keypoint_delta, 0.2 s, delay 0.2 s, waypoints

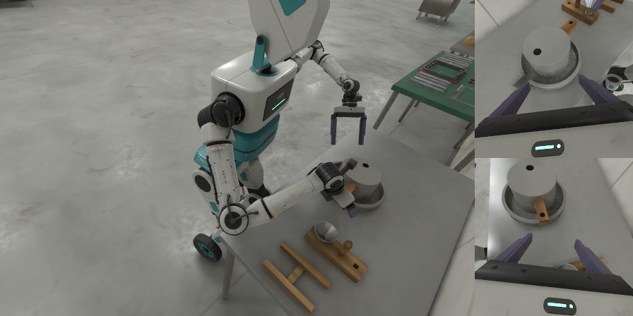R 445 706 532, 53 81 25, 43 0 -90, 111. L 579 696 873, 5 79 -61, -100 0 -9, 128. Base. Camera 1599, 6 69 72, 100 -8 0

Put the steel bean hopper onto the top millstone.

R438511452550496476483496455 L501500499498501503499500500 B500500500
